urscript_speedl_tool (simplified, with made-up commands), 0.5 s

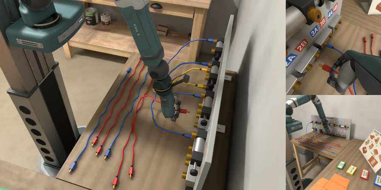R 146 778 679, 51 75 42, -24 59 -77, 0, tips 18 35 106, 19 52 108, 6 45 62. Base. Camera 874, 0 71 71, 100 0 0

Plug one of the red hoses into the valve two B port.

speedl(in_tool([0.014, 0.065, 0.051, -0.02, 0.04, 0.17]), a=5)
rq_move(255)
set_thumb([0.000, -0.003, 0.004])
set_index([-0.002, 0.002, 0.004])
set_middle([0.000, 0.000, 0.000])
set_base([0.000, 0.000, 0.000])
